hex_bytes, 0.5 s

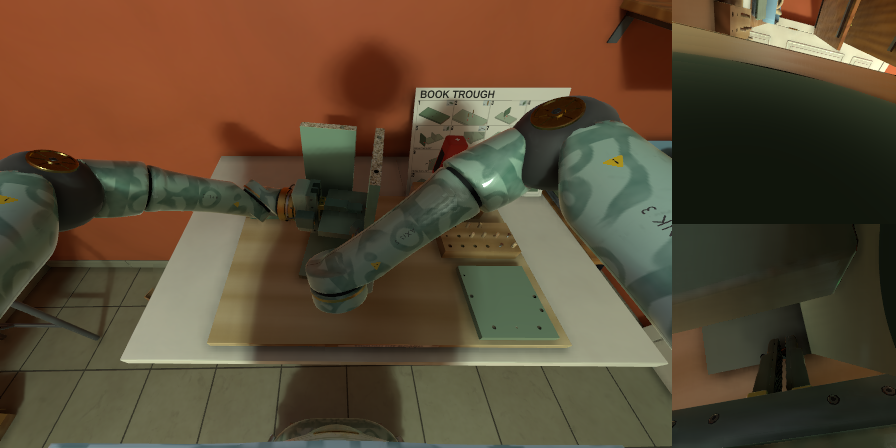R 20 492 276, 9 85 53, 99 1 -17, 6. L 40 375 345, 99 0 -16, -1 -100 -1, 15. Base. Head 0 50. Camera 556, 0 77 64, 100 0 0

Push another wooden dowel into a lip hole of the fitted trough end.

7FB7FE80080C8157F4CEB800800800800800800FEE800800800800800
